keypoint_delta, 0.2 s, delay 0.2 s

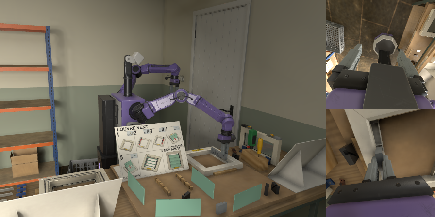R 420 620 1521, -1 100 0, -90 0 -44, 15. L 107 337 2167, 0 100 0, 41 0 -91, 94. Base. Camera 708, 1 22 98, 100 -3 0

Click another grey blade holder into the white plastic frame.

R500528501487500493514500506 L500500500 B500500500
